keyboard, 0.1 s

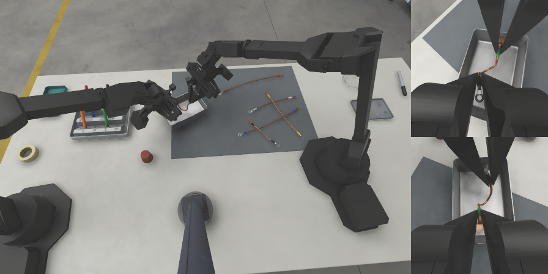R -47 586 460, -39 89 -22, -51 -1 86, 5. L -107 587 444, 30 84 46, 67 15 -73, 5. Camera 1499, 0 88 47, 100 0 0

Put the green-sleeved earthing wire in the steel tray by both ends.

R> f8 s1 x4 L> f7 s1 x5
